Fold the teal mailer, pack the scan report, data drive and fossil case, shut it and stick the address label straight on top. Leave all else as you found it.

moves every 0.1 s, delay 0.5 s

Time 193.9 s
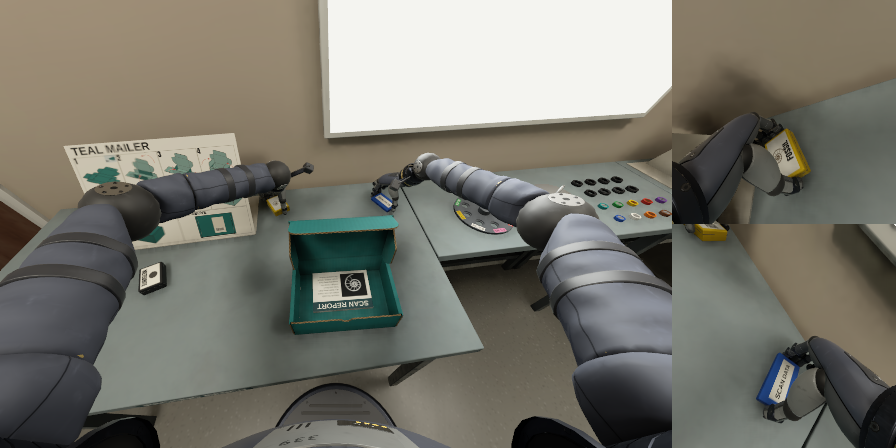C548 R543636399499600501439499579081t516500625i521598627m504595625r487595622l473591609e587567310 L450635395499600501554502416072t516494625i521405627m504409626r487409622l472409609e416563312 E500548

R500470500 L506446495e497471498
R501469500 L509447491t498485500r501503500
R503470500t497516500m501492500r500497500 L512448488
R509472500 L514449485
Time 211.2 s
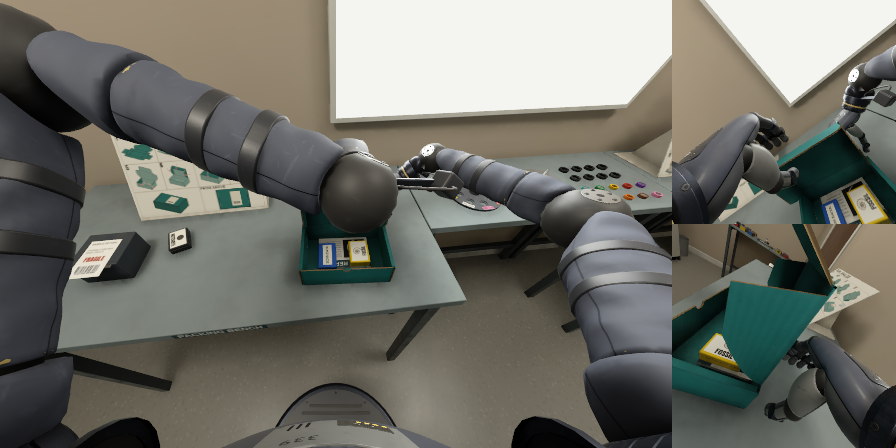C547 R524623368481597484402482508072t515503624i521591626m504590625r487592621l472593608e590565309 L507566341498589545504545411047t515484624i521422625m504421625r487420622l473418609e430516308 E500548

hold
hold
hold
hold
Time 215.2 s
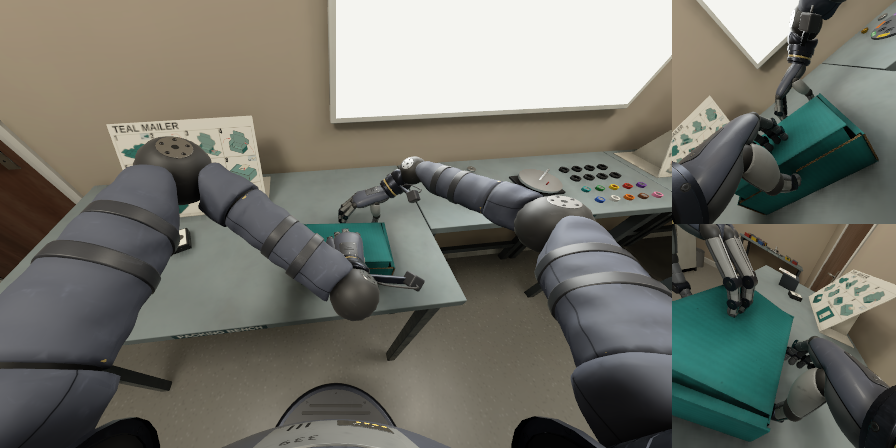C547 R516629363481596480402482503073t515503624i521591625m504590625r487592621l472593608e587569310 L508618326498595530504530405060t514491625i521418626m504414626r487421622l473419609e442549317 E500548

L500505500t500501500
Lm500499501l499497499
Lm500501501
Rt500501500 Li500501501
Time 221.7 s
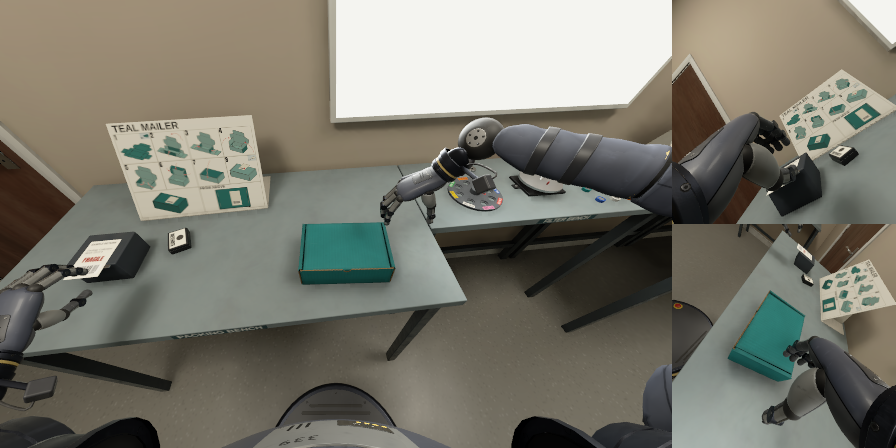C548 R545602344510599498401510508089t515495624i521599625m504598625r487598621l473596606e618542288 L363607303491556582506583444031t515476624i521430625m504430625r487430621l473428609e394587178 E500548

hold
hold
hold
L501513502
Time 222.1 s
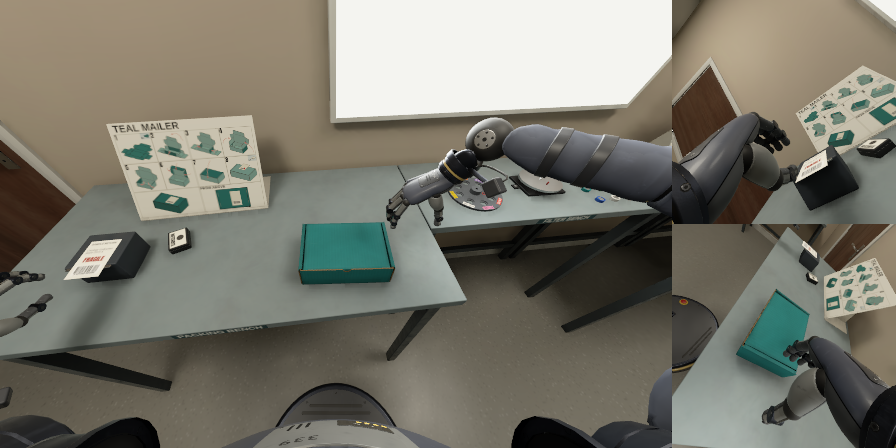C548 R548602342512599499401513508089t515495624i521599625m504598625r487598621l473596606e619541286 L348607301489550586506587451031t515476624i521430625m504430625r487430621l473428609e391588181 E500548

L501525506
L500531515
L499531524499501500500
L497520527
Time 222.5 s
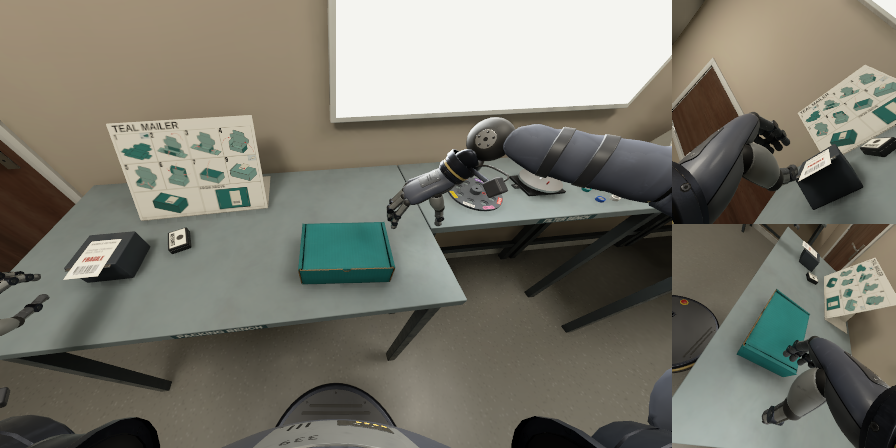C548 R548601342512599499401512508089t515495624i521599625m504598625r487598621l473596606e619541286 L348607301489550586506587451031t515476624i521430625m504430625r487430621l473428609e391588181 E500548

R500500500 L497508525
L498502522
L498500519
L499500511
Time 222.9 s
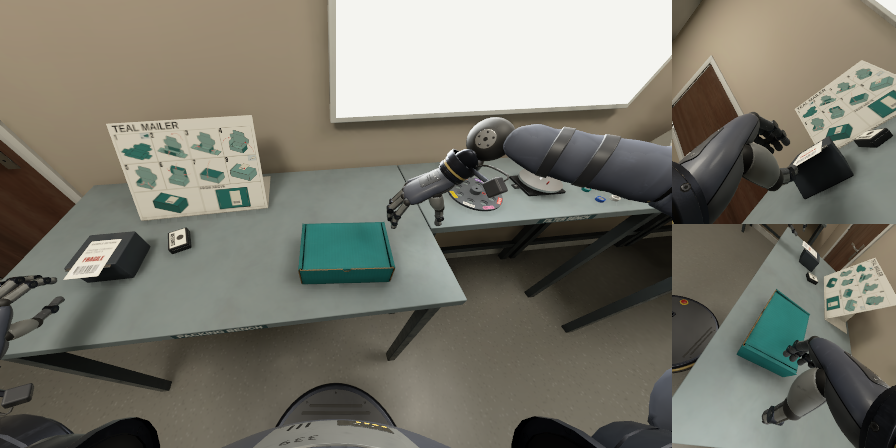C547 R548601342512599499401512508089t515495624i521599625m504598625r487598621l473596606e619541286 L348617306489550586507587451031t515476624i521430625m504430625r487430621l473428609e390596188 E500548

L499500503
hold
Lt500496500i500503500m500504500r500504500l500504500
Li500504500m500505500r500505500l500505500
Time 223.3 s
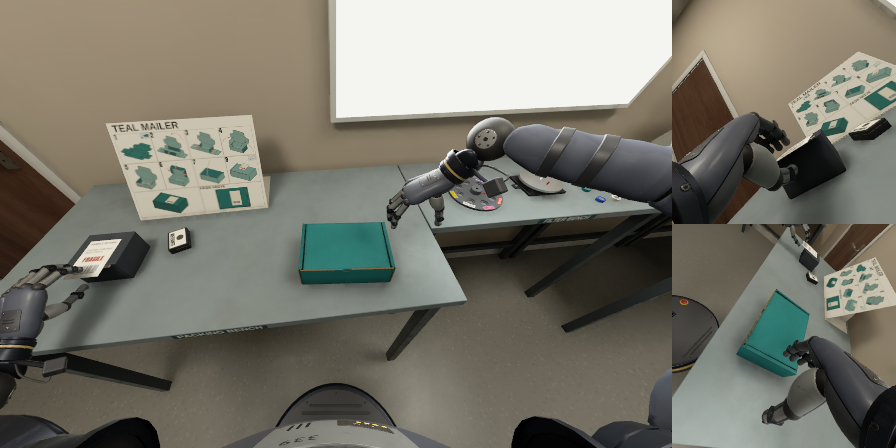C547 R548601342512599499401512508089t515495624i521599625m504598625r487598621l473596606e619541286 L347621316490550586506586450031t515476624i521430625m504430625r487430621l473428609e386600196 E500548

Lt500496500i500504500m500505500r500505500l500505500
Lt500496500i500504500m500505500r500505500l500505500
Li500504500m500505500r500505500l500505500
Lt499496500i500504500m500505500r500505500l500505500
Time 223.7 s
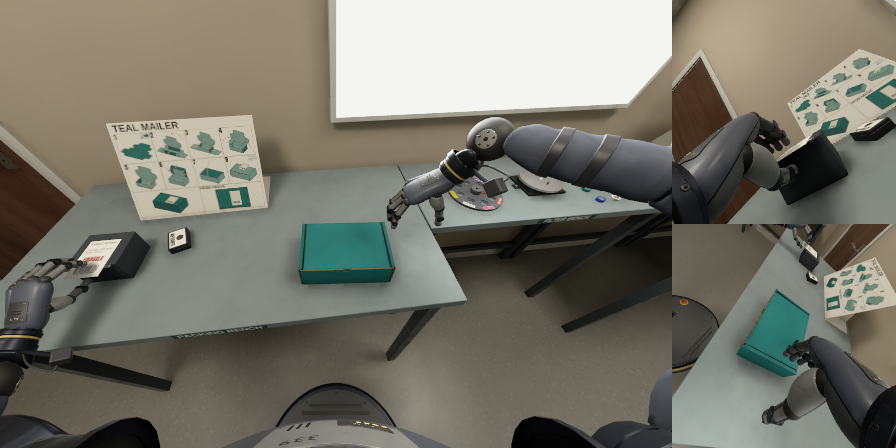C547 R548601342512599499401512508089t515495624i521599625m504598625r487598621l473596606e619541286 L346621318490551586506586450031t515476624i521430625m504431625r487430621l473428609e386600197 E500548

Lt499496500i500504500m500505500r500505500l500505500
Lt500496500i500504500m500505500r500505500l500505500
Lt500496500i500504500m500505500r500505500l500505500
Lt500496500i500504500m500501500r500505500l500505500
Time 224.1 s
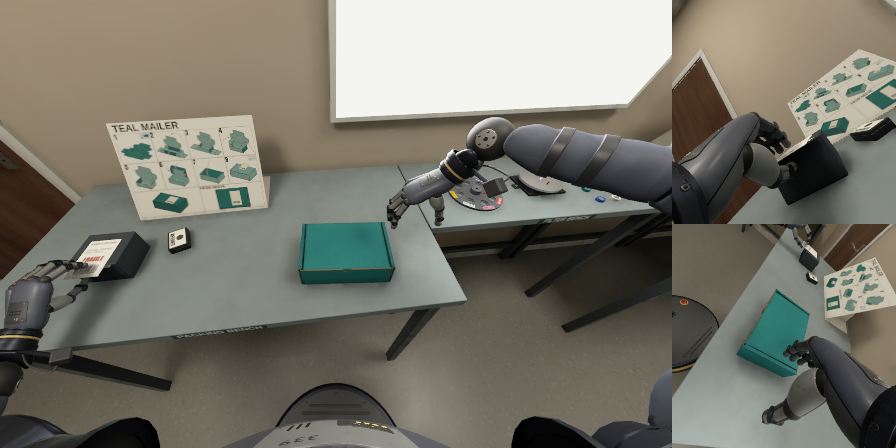C548 R548601342512599499401512508089t515495624i521599625m504598625r487598621l473596606e619541286 L346621318490551586506586450020t516471624i521435625m504437625r487437621l472434609e386600197 E500548

L500500500t500496500i500505500r500505500l500505500
Lt500496500i500505500r500504500l500504500
Lt500496500r501500500
Lt500498500i500501500m500501500r501501499l500502500
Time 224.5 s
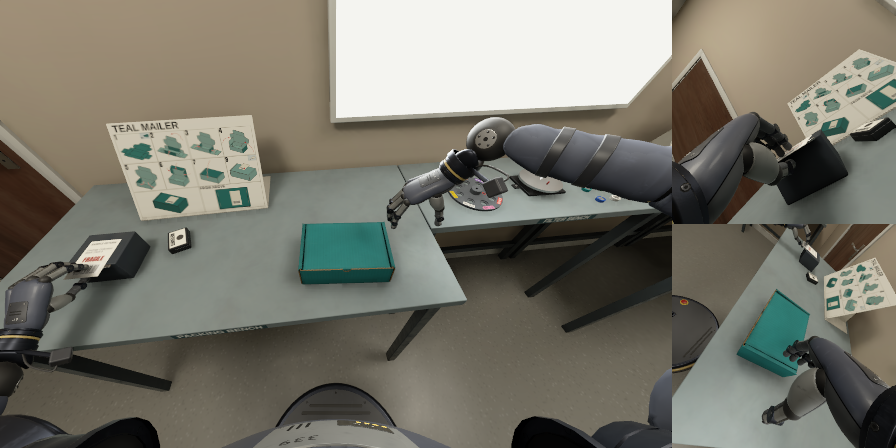C548 R548601342512599499401512508089t515495624i521599625m504598625r487598621l473596606e619541286 L346621318490550586506586450010t515467624i521440625m504443626r487443622l472441609e386600197 E500548

Lt500495498i499503498m500503499r500502499
Lt501490496i499507497m500504498r500502499
Lt501486495i499509497m500505498r500502499
Lt501489496r501503499
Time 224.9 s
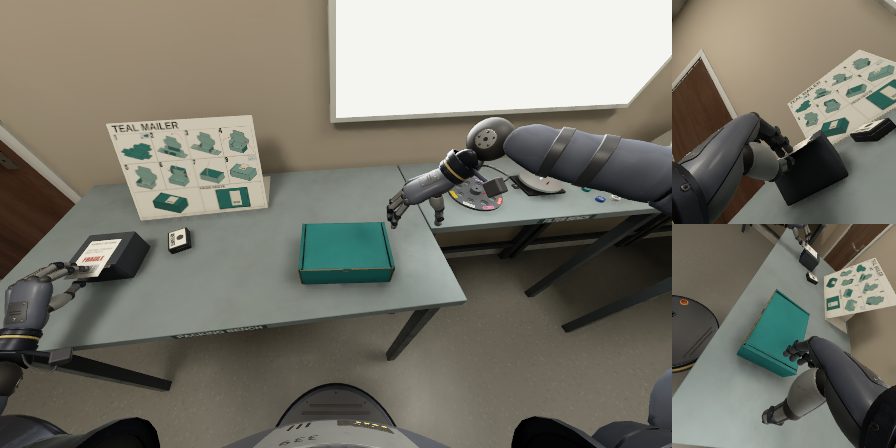C547 R548601342512599499401512508089t515495624i521599625m504598625r487598621l473596606e619541286 L346621318490550586506586450004t515463625i521445626m504443626r487447622l472447609e386600197 E500548

Lm501505498
hold
hold
L500494501
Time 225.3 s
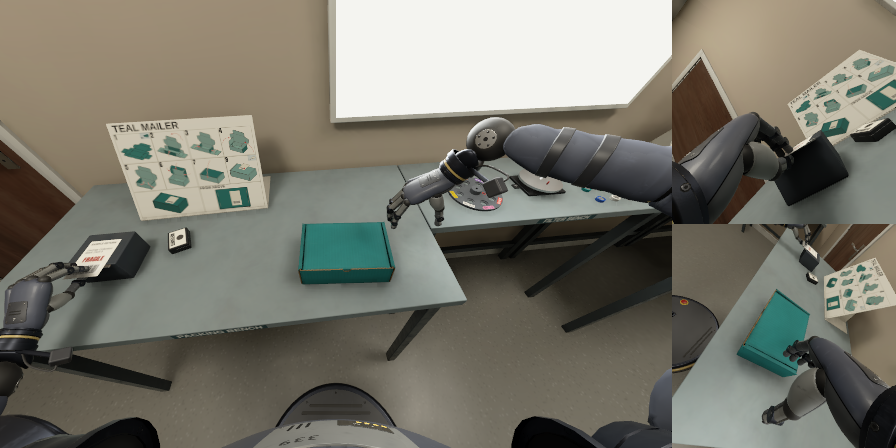C547 R548601342512599499401512508089t515495624i521599625m504598625r487598621l473596606e619541286 L346621318490550586506586450000t515459623i521445625m504444625r487447622l472448609e386600197 E500548

L500486501
L499479501500499500500
L500474501t501490497i500508497l500501500
L500469501
L501466500
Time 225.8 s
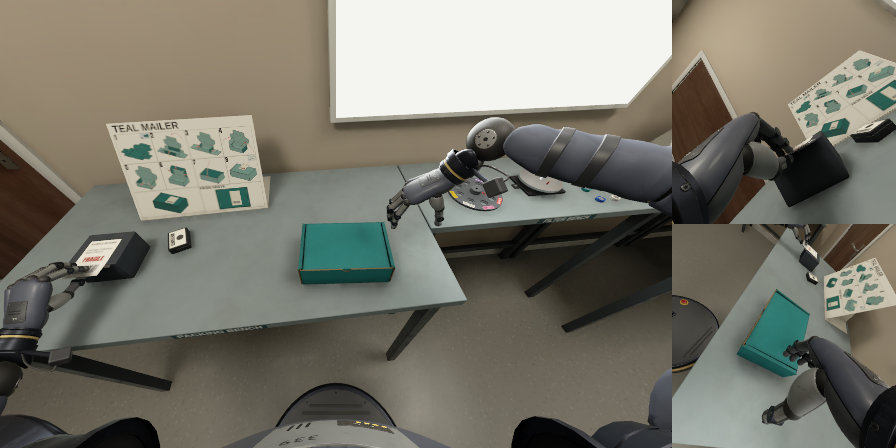C547 R548601342512599499401512508089t515495624i521599625m504598625r487598621l473596606e619541286 L346620318490550586506586450000t515459623i521446625m504446625r488447622l472448609e386599197 E500548

L508464498m500504498
L518465497
L533478499500501500500
L547491503
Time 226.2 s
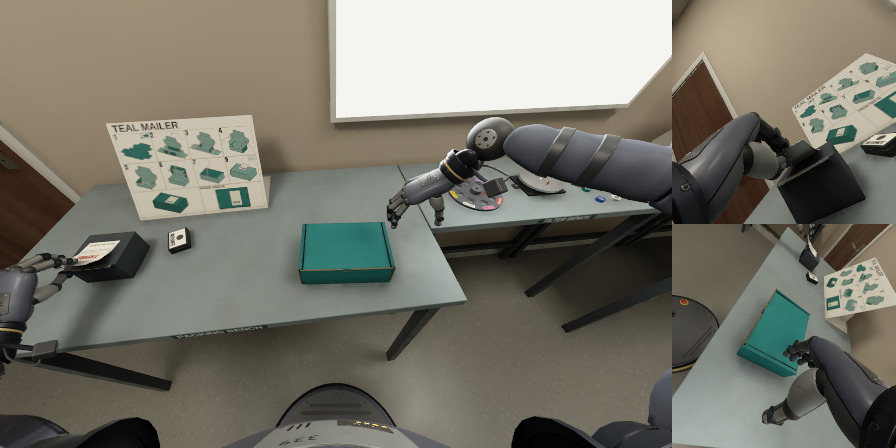C547 R548601342512599499401512508089t515495624i521599625m504598625r487598621l473596606e619541286 L346609319489550586506586450000t515457623i521447625m504446625r488450621l472449609e383594195 E500548

L553498506500501500500
L554500507
L554501507500501500500
L554500506500502500500
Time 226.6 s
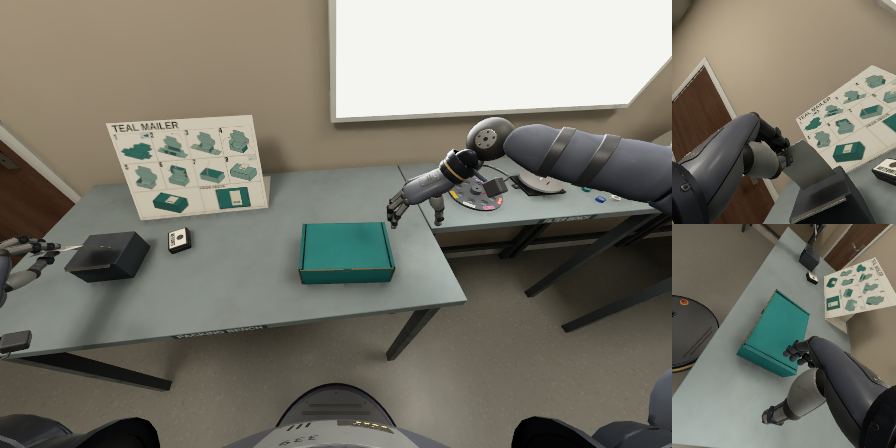C547 R548601342512599499401512508089t515495624i521599625m504598625r487598621l473596606e619541286 L354596318489551586506586450000t515457623i522447625m504446625r488450621l472449609e384589190 E500548

L555500506
L554501508
L554501514499501500500
L554500521499502500500
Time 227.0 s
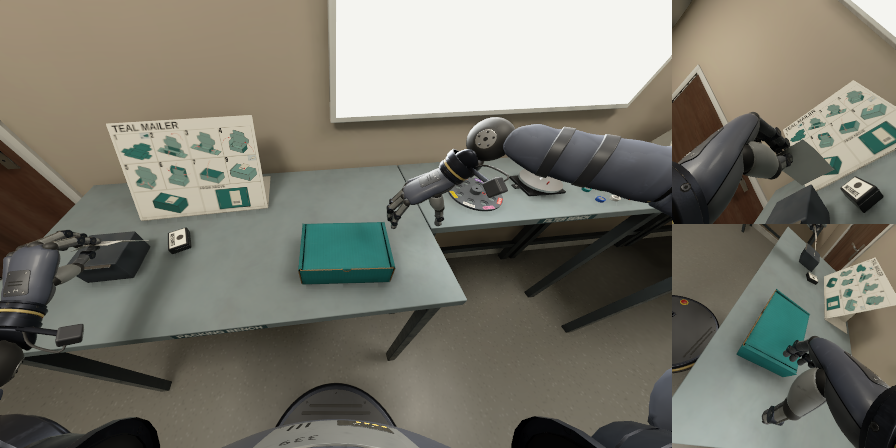C548 R548601342512599499401513508089t515495624i521599625m504598625r487598621l473596606e619541286 L378596321490551586506586450000t515457623i522447625m504446625r488450621l472449609e392600189 E500548

L553500528e518532540
L553501531t502492497i499509496
L554501526500502499500
L554501519
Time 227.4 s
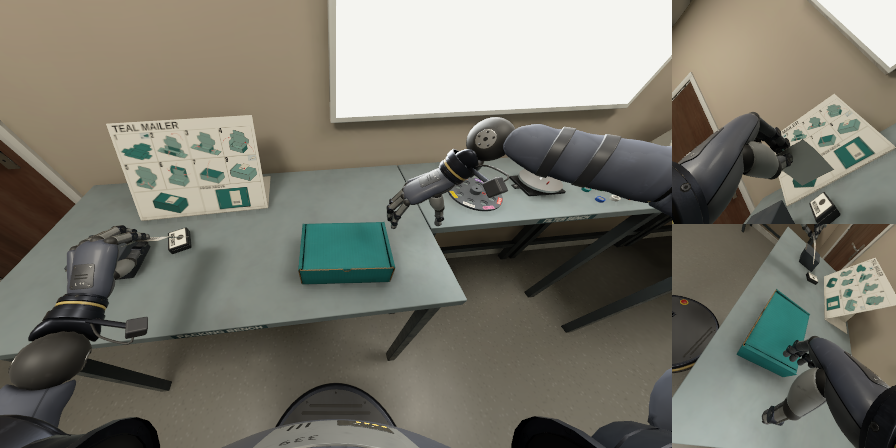C547 R548601342512599499401512508089t515495624i521599625m504598625r487598621l473596606e619541286 L402596325491551585505586449000t515457623i522447625m504446625r488450621l472449609e403613195 E500548

L554501511499501500500e540519525
L554500505499501500500e532512518
L554500499500502500500e523507511
L554501493500502500500e517504507
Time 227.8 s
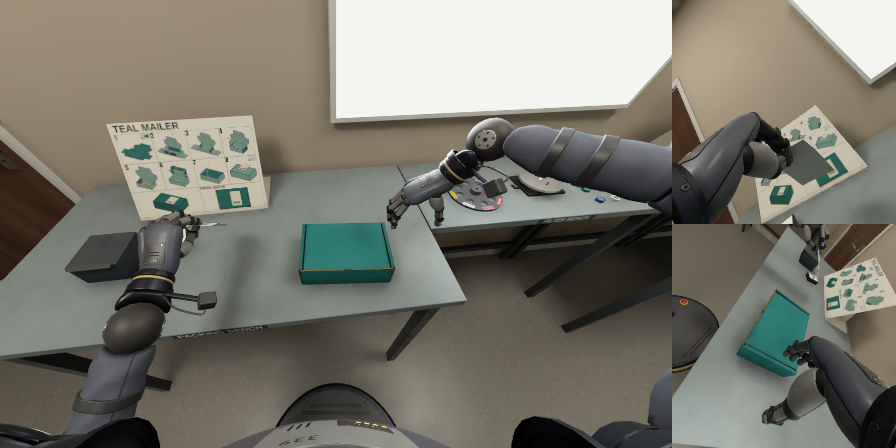C548 R548602342512599499401513507089t515495624i521599625m504598625r487598621l473596606e619541286 L425596337493551585505586449000t515458623i522447625m504446625r488450621l472449609e415628212 E500548

L554501486e512502504
L554500482499501500500e507502506
L554500486499502500500e507503515
L553501494e509504526
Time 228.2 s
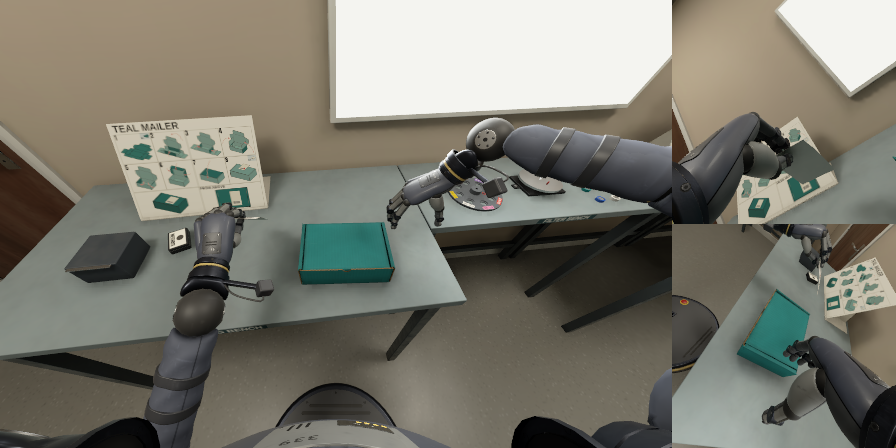C548 R548602342512599499401512507089t515495624i521599625m504598625r487598621l473596606e619541286 L449596339494552585504586448000t515458623i522447625m504446625r488450621l472449609e430634221 E500548

L554501501e512504537
L554500505500502500500e514502545
L554500506e521500540
L551501506e531498528
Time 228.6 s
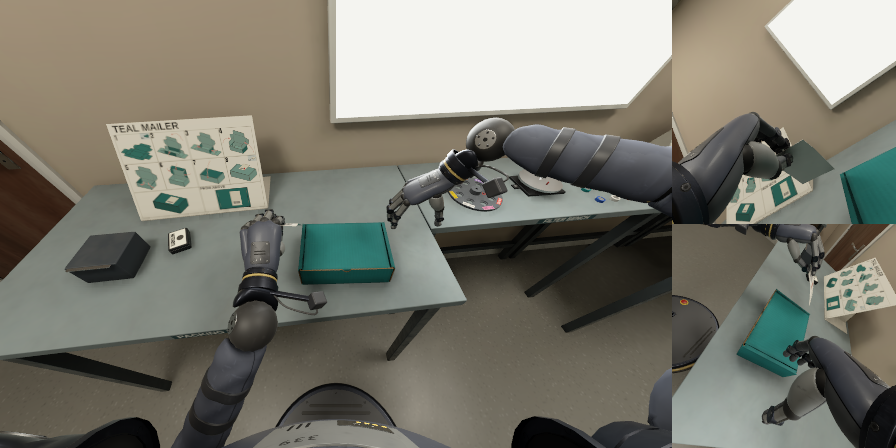C547 R548602342512599499401512508089t515495624i521599625m504598625r487598621l473596606e619541286 L473596333495553585503585447000t515458623i522447625m504446625r488450621l472449609e435635225 E500548

L543500504499501499500e525496526
L532500503e512495528
L516500502e504496519
L505500501
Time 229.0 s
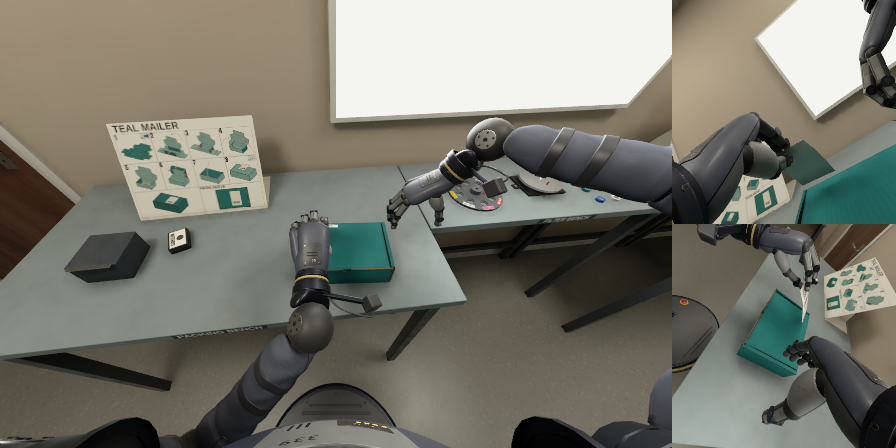C548 R548602342512599499401513508089t515495624i521599625m504598625r487598621l473596606e619541286 L497597334496552585502585448000t515458623i522447625m504446625r488450621l472449609e442636241 E500548

L500500500500501500500
hold
R499500500 L500501500500500500500
R493502500 L500509500500498500500
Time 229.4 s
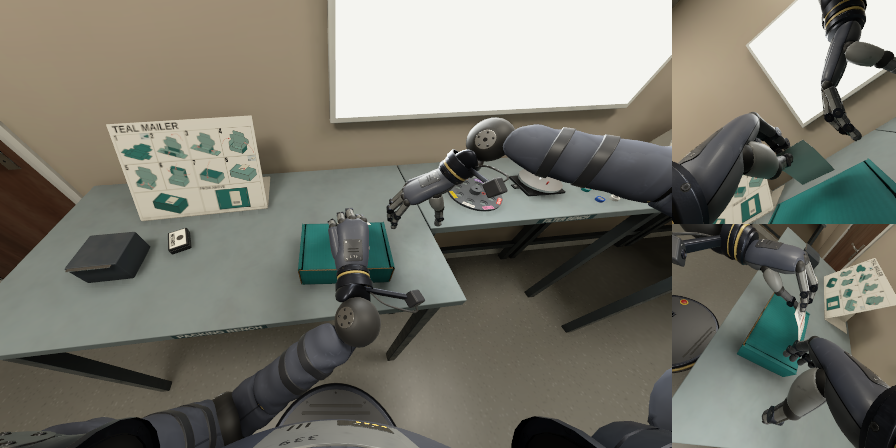C548 R548602342512599499401512507089t515495624i521599625m504598625r487598621l473596606e619541286 L511597336497553585502585447000t515458623i522447625m504446625r488450621l472449609e450634251 E500548

R486505500 L500518499500496500500
R479508499 L500522496498497500500
R473509499e487498514 L500522493497499500500
R471510500e484496516 L499521492497500500500
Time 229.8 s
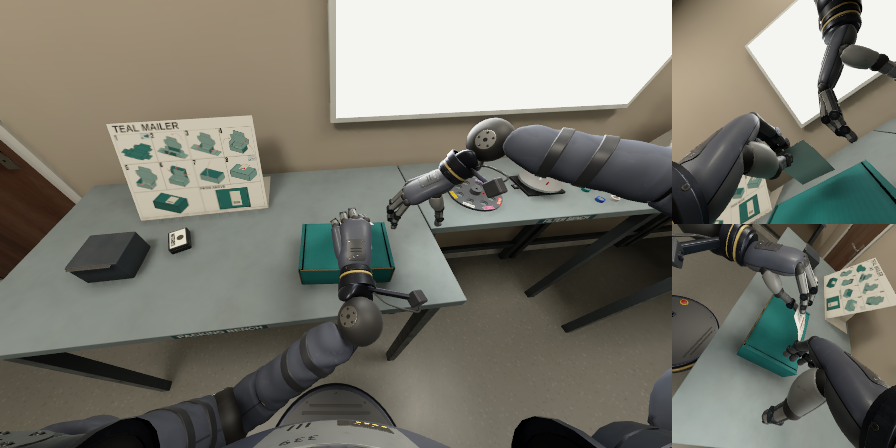C547 R548602342512599499401512508089t515495624i521599625m504598625r487598621l473596606e619541286 L511597336497553585502585447000t515458623i522447625m504446625r488450621l472449609e450634252 E500548

R472510500 L499522491497500500500
R477508499 L500521491497500500500
R482507499 L501519491497500500500
R484510499 L501511494
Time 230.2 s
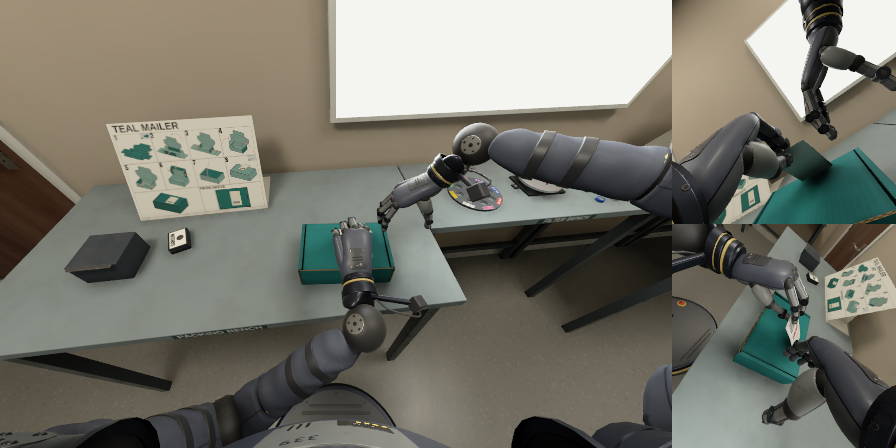C548 R539605342512599498401512508089t515495624i521599625m504598625r487598621l473596606e615541291 L511606334494555583504584445000t515458623i522447625m504446625r488450621l472449609e449635248 E500548

R485514500
R487516500
R490517499
R495516499
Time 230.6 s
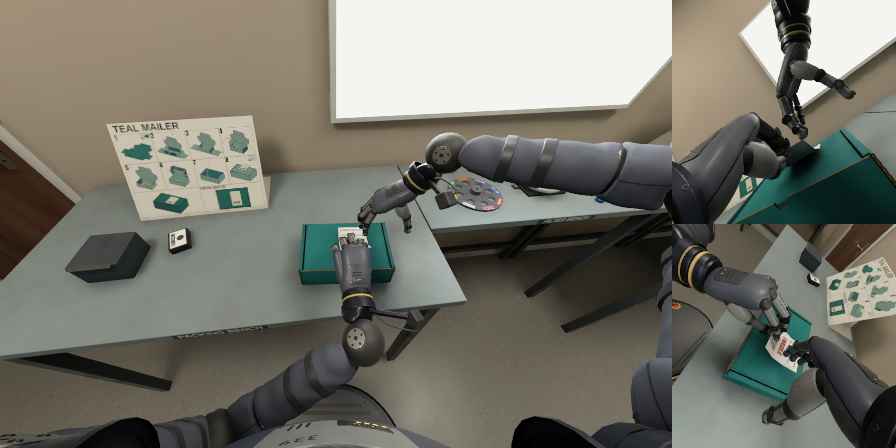C548 R529609341513599498401513507089t515495624i521599625m504598625r487598621l473596606e609541297 L511615331494558581504581442000t515458623i522447625m504446625r488450621l472449609e447636243 E500548

R499514500e496502503
R501510500e497500502
R501509500e499502501 L500499500500500499500t501493498i499506498m500502499
L500497501t500497499i500501500m500501500r500501499
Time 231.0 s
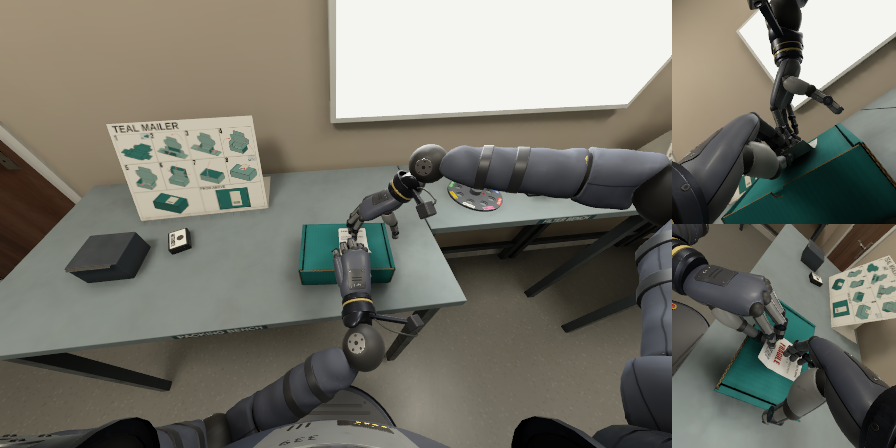C548 R523616341512599498401513507089t515495624i521599625m504598625r487598621l473596606e605544300 L511616330494559581504581441000t515458623i522447625m504446625r488450621l472449609e446636242 E500548

Rm499502502 L500496501t500500499i500499500m500499500r500501499l500499500
L500496502t500501499i500497500m500497500r500499499l500498500
Rm499503502 L500496502t500497499i500499500m500499500r500501500l500499500
L500496500t500498499i500498500m500498500r500499500l500499500
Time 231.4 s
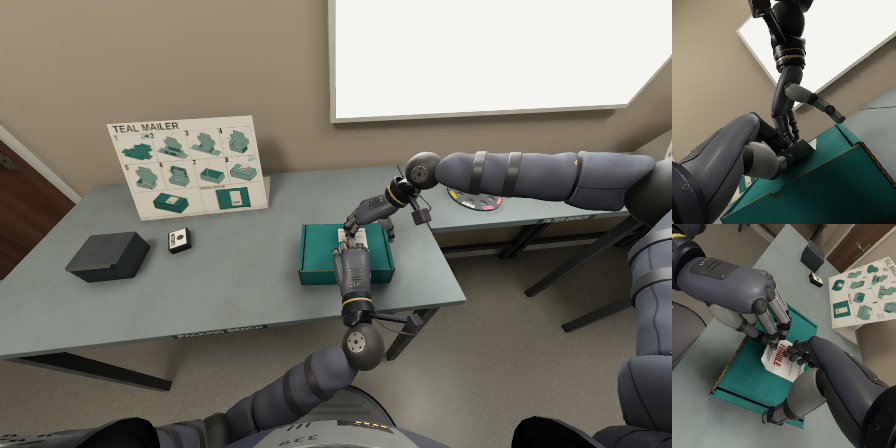C547 R522617342510599499401510507088t515495624i521598625m505597624r487598621l473596606e605545301 L511616330494559581504581441000t516459624i521448625m504447625r488448622l472449609e446636243 E500548

Rm499505502 L500497497t500502499i500493500m500494500r500493500l499493500
L500498494t500504499m500493500r500491500l500491500
Rm499506502 L500498493t499503499i500494500r500492501
L500498491t499501499r500495501l500493500
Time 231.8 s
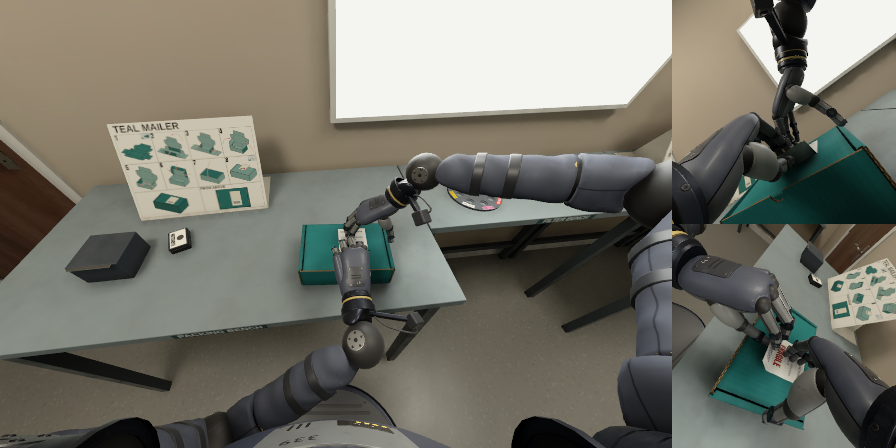C547 R522617342510600500401510507088t515495624i521598625m504596624r487598621l473597606e605545301 L511615331494559581505581441003t516463624i521446625m504445625r488448621l472448609e447636243 E500548

L501498488t499498499l500496500e499500496
Rm497506501 L501497487i500499501
Rm496506501 L501496487t500496499
Rm496506501 L501497491
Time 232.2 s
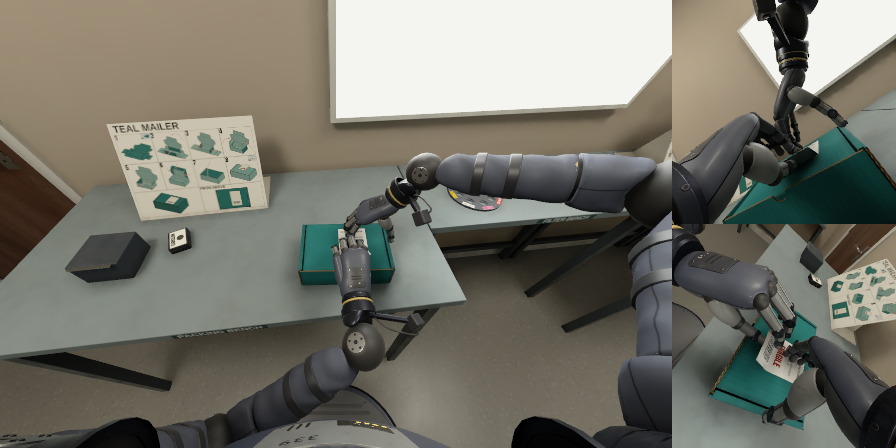C547 R522617342509600500401509507088t515495624i521599625m505596625r487598621l473597606e605545301 L511615329494559581505581441017t516471625i521440625m504439625r488440621l472440609e447636242 E500548

Rm495505502 Lt500494499
hold
R503509502499501496500m495504502 Lt500494499
Lt501495498
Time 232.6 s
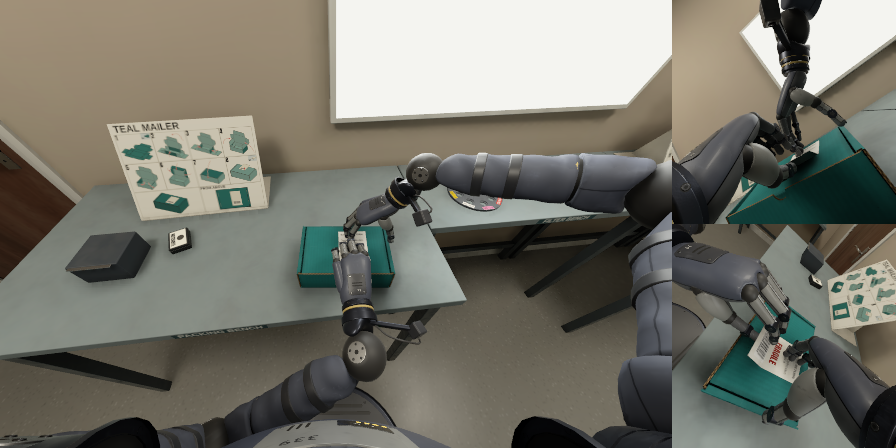C547 R522617341509600500401509507089t515495624i521599625m506599625r487598621l472597606e605545301 L511614325494558581505581442020t515473625i521438626m504438625r488437622l472436609e446636240 E500548

R503511503 L501500498t501495498
R503512504m495503501 L501501497
R503512504 L501501495
Rm495503501 L501500493
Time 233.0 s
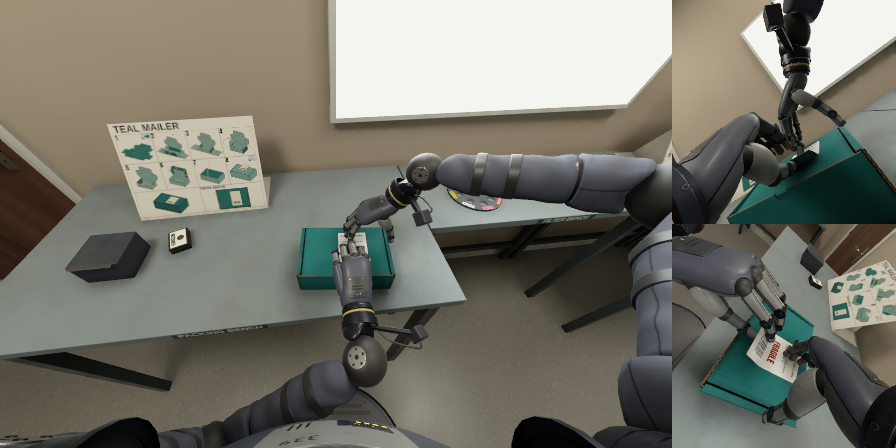C547 R522617341509600500401509507089t515495624i521599625m505600625r487598621l472597606e605545301 L511614325494558581505581442017t514470625i521438626m504438625r488437622l472436609e446636240 E500548

Rm496501501 L500500491t500499500
Rm497500502 L500502492t500502501
Rm499498502 L500501492t500503501
L500499492t500502501
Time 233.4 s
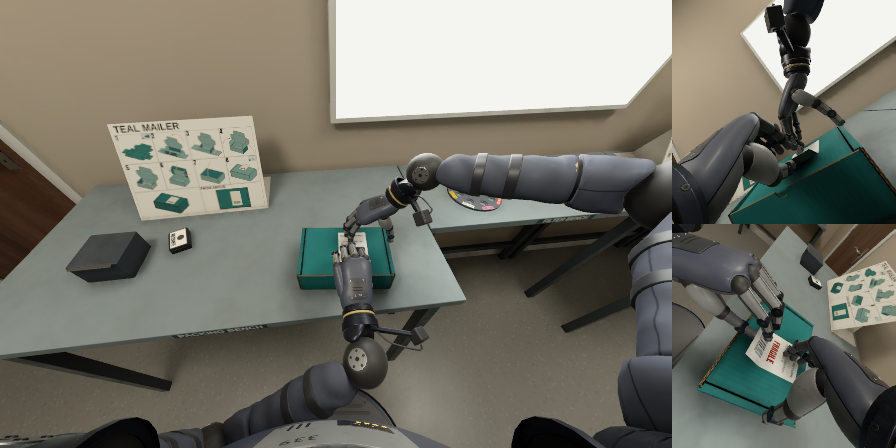C547 R522617342509600501401509507090t515495624i521599625m503601625r487598621l472597606e605546301 L511614324494558581505581442015t515468624i521438626m504438625r488437622l472436609e446636239 E500548

Rm500497502 L500500496
Rm500496502
Rm500495503
Rm501494503
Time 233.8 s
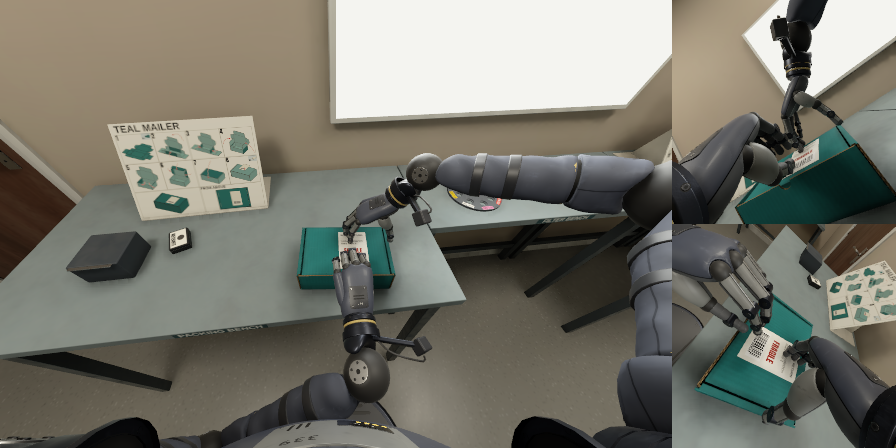C547 R522617342508600501401508507091t515495624i521599625m501603625r487598621l472597606e605546301 L511614319494559581505581442015t515467624i521438626m504438625r488437622l472436609e445636236 E500548

hold
Rm501494502
Rm501493502
L501501503
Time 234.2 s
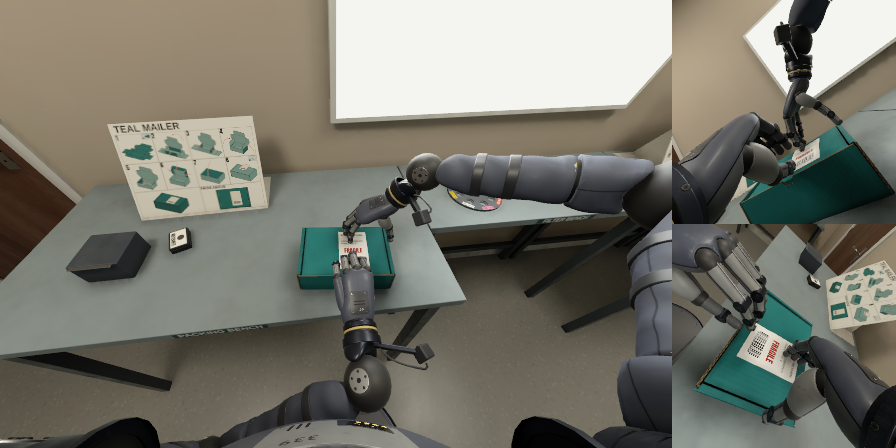C547 R522617343508600501401508508091t515495624i521599625m502602625r487598621l472597606e605546301 L511614317494559581505581442016t515469624i521438626m504438625r488437622l472436609e445636235 E500548

Rm501492502
Rm501492502
Rm501491502
hold
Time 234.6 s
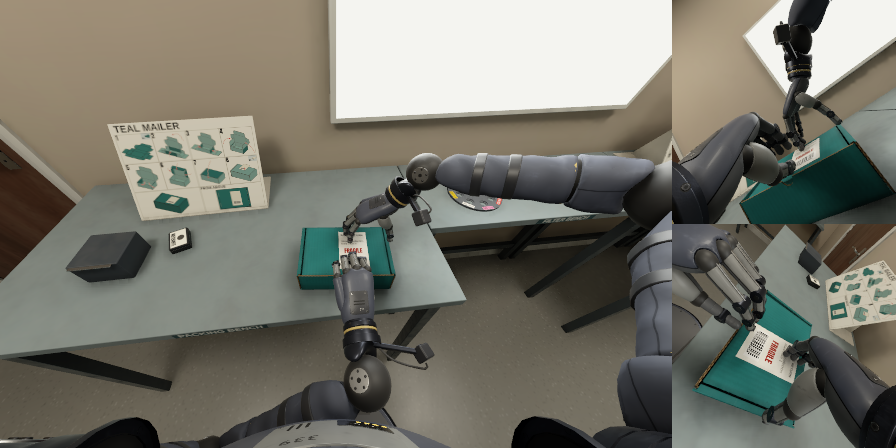C547 R522617343508600501401508508090t515495624i521599625m503602625r487598621l472597606e605546301 L511614317494559581505581442016t515469624i521438626m504438625r488437622l472436609e445636235 E500548

R505506498m501490502 L495498503
R504497497498501495500 L485494506499501501500
R503494489498502496500m501490502 L473491509498503501500
R501496476m500496501 L462488510499504500500e463498507
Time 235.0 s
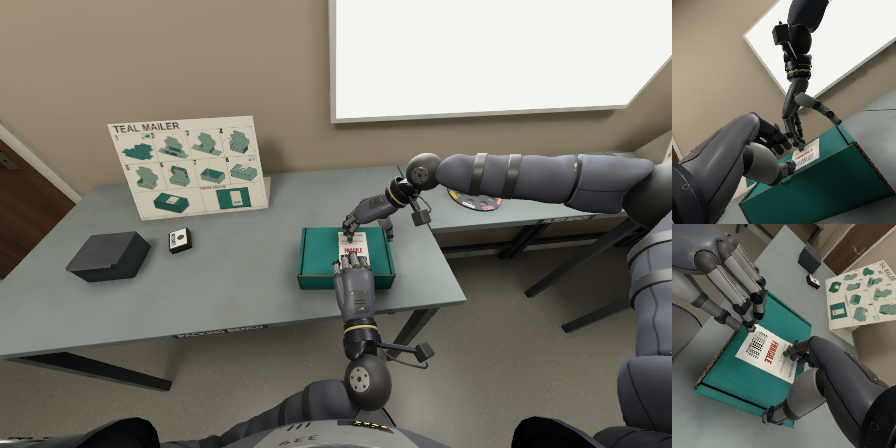C547 R522617343508600501401508508090t515495624i521599625m504601625r487598621l472597606e605546301 L512614318494559581505581442016t515469624i521438626m504438625r488437622l472436609e446636235 E500548

R500502474m500505499 L455486510498504500500t500508500i500492500m500492501r500492500l500491500e456495509
R500509485m500507498 L452485511497505500500t500510500i500490500m500489501r500490500l500489500
R500510496 L452485517497504500500t500507500i500494500m500493500r500494500l500493500
Rm500505499 L452487527497504500500t500511500i500490500m500490500r500490500l500490500e452485519
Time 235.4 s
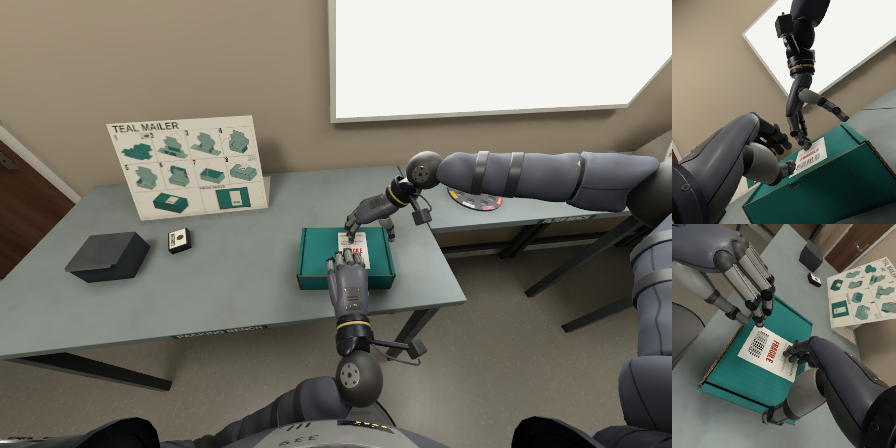C548 R523616340511599499401511509086t515495624i521599625m504592627r487598621l472598606e605544300 L505612319495560580503580440016t515469624i521438626m504438625r488437622l472436609e440636235 E500548

R501503498m500506500 L452490533497504500500t500515500i500485500m500486500r500487500l500486500e448479522
R501496497m500507501 L451493533497504500500m500487500r500487500e445472517
R500493488m501507501 L452494526498504500500e445466507
R500496475m500502500e505490494 L453494517499504500500e446462497
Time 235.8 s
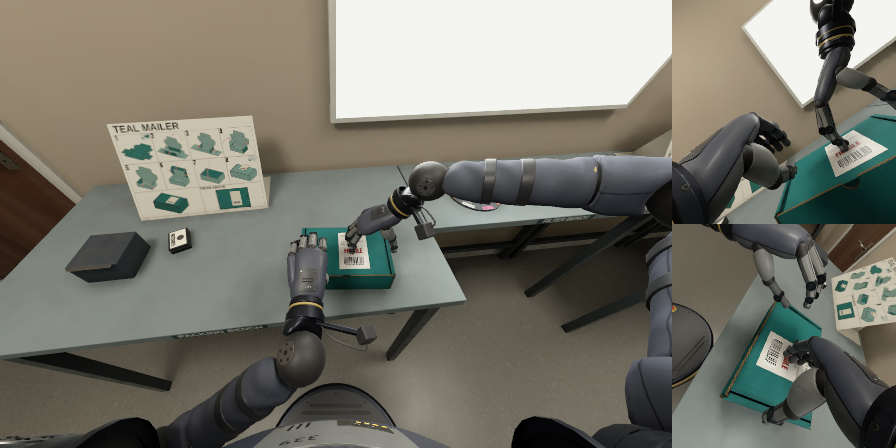C547 R523617333511599500401511510086t515495624i521599625m504594625r487598621l472598606e608543298 L485606325501563578499578437033t515477624i521429626m504429626r488429622l472426609e420633240 E500548

R501503473m500499500 L459495508499503500500e453462490
R501509484m500498500 L468497503499502500500
R500510495m500498500 L479499502499502500500
R501508500
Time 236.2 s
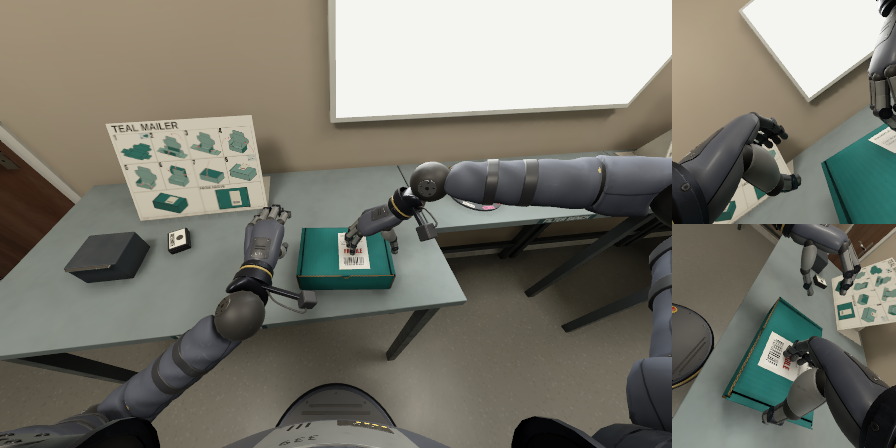C548 R523616330512599499401512509090t515495624i521599625m504601625r487598621l472598606e609542297 L464602338506566575494575434061t515491625i522415626m504415626r488415622l472412609e397621246 E500548

hold
R502506500m500500502 L501500500
hold
hold
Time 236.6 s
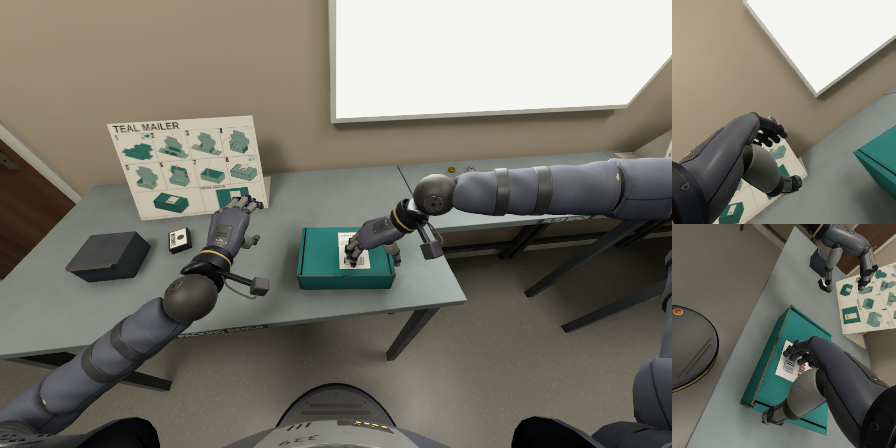C547 R523618324511599500401511510089t515495624i521599625m504599624r487598621l472598606e610541296 L450600341509567574491574433062t515492624i522415626m504414625r488415622l472412609e380607242 E500548

Rm500500502
L500501501
R502504500
R504493501
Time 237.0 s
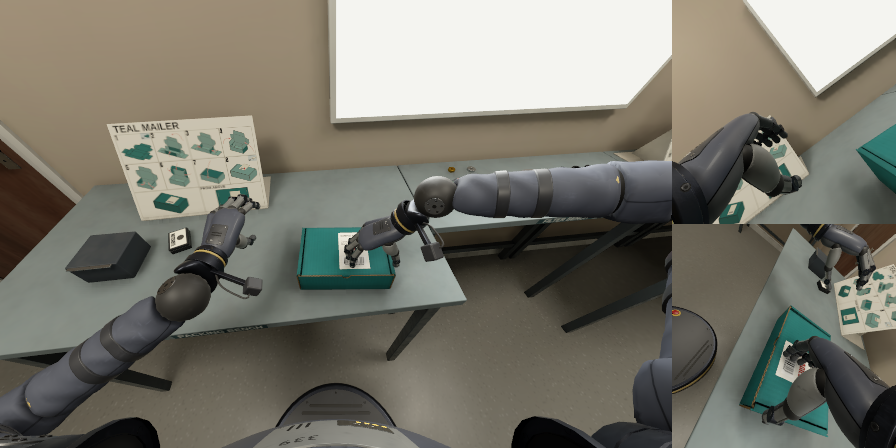C547 R523618324510599500401510510089t515495624i521599625m504598624r487598621l472598606e611541295 L449600341509567574491574433062t515492624i522415626m504414625r488415622l472412609e380606242 E500548

R508482502499502498500
R522475508500509500500
R538477513501515502500m500500499
R546480515501518504500e531500462 L501499499
R547482516501518504500e529503461
R546483517502518504500e524504462
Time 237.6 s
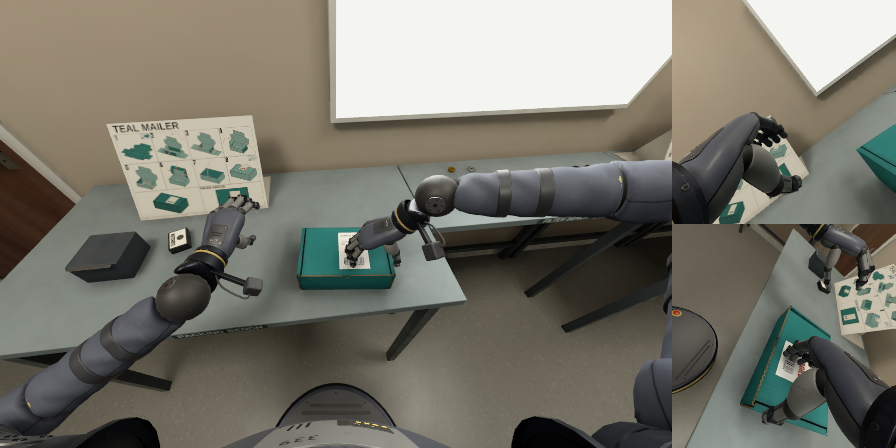C548 R524615323511599499401511510089t515495624i521599625m504599626r487598621l472598606e612540293 L449600341509567573491574433062t515492624i522415626m504414625r488415622l472412609e380606241 E500548

R544484516502518504500
R537487513501515503500
R528490509501511502500
R515495505
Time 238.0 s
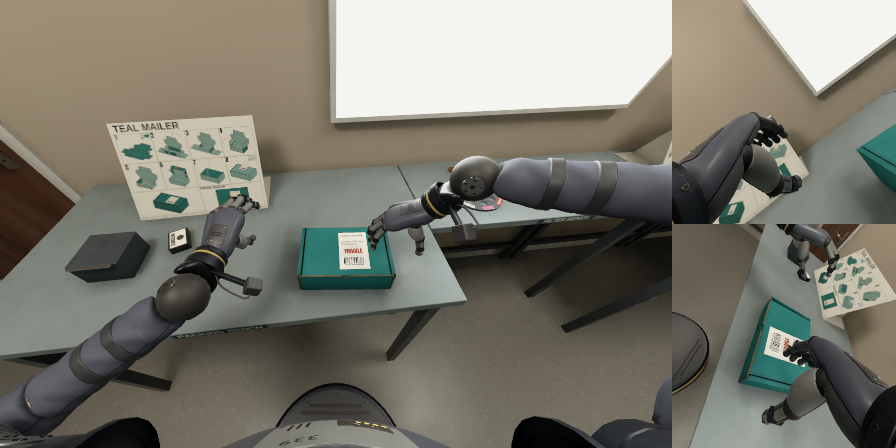C547 R540606329506600498405507532089t515495624i521599625m504598625r487598621l472598606e625540278 L449600341509567574491574433062t515492624i522415626m504414625r488415622l472412609e380606242 E500548

R504498502
hold
R499500500
hold
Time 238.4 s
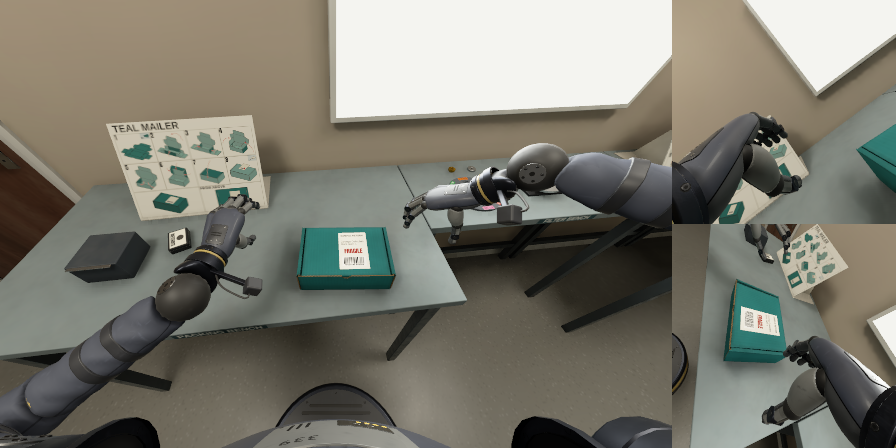C547 R557599335500600500416501554089t515495624i521599625m504599625r487598621l472598606e632543265 L449600341509567573491574433062t515492624i522415626m504414625r488415622l472412609e380606242 E500548

hold
hold
hold
hold
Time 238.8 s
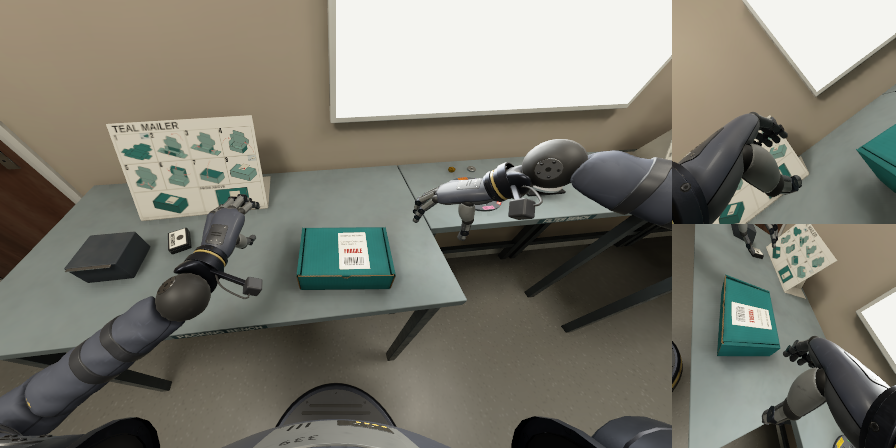C548 R560598336500600500417500556089t515495624i521599625m504599625r487598621l472598606e632543264 L449600341509567573491574433062t515492624i522415626m504414625r488415622l472412609e380606242 E500548

hold
hold
hold
hold
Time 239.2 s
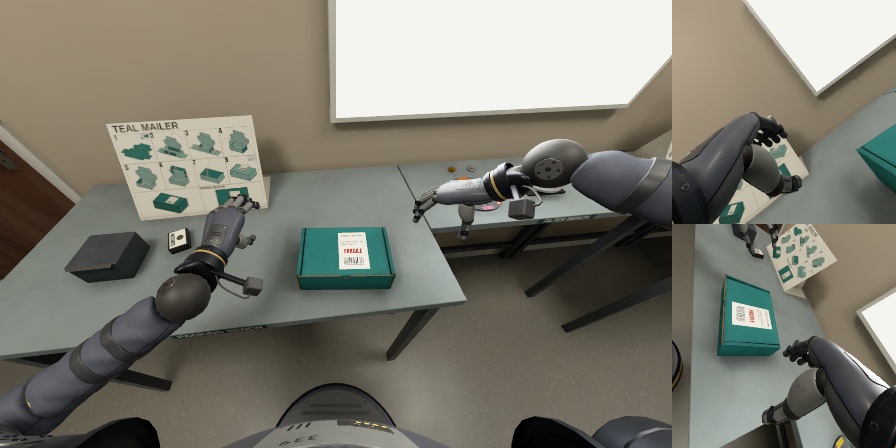C548 R559598336500600500417500556089t515495624i521599625m504599625r487598621l472598606e632543265 L449600341509567573491574433062t515492624i522415626m504414625r488415622l472412609e380606242 E500548

hold
hold
hold
hold
